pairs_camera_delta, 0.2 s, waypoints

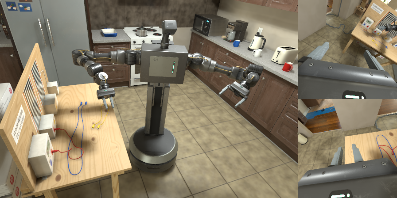R -248 49 1182, 33 89 -33, -90 19 -38, 30. L 487 2 1143, -78 59 -18, -58 -61 54, 110. Base. Camera 976, 6 -83 -56

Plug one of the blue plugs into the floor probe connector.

R: position x=+0 y=+0 z=+0 | L: position x=+0 y=+0 z=+0 | base forward=+0 left=+0 turn_left=-5.9
